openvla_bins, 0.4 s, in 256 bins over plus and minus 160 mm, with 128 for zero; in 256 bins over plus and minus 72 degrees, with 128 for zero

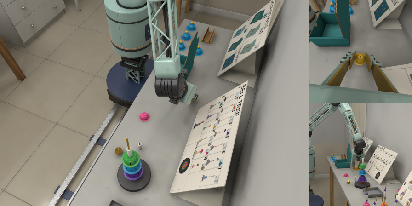R 165 -44 1156, 33 5 94, 84 43 -32, 42. Base. Camera 935, -1 -60 -80

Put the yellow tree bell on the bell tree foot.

125 128 120 128 128 128 40 128 128 128
